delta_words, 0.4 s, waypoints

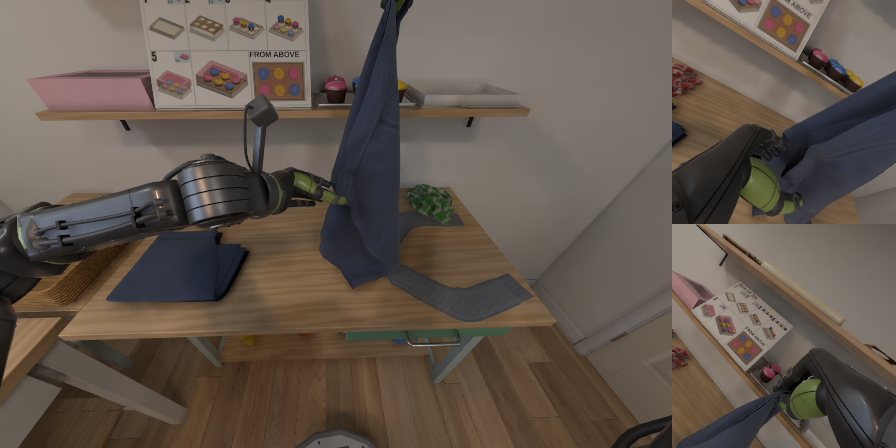R 80 -38 443, -21 86 46, -36 -50 78, 0, tips 15 40 125, 22 51 126, 5 51 126, -12 47 122, -28 49 109. L -8 233 369, 84 46 30, 42 -18 -89, 62, tips 15 -8 125, 21 -85 125, 4 -85 125, -13 -86 122, -27 -88 109. Base. Head -7 40. Camera 1408, 0 65 76, 100 0 0

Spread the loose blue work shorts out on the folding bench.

R right 1 up 1t505535482i496479490m501489495r500500500l500500500 L right 24 down 13 away 8 tipaway 0 open 1t500500500m500500500r500499500l500500500 E501500
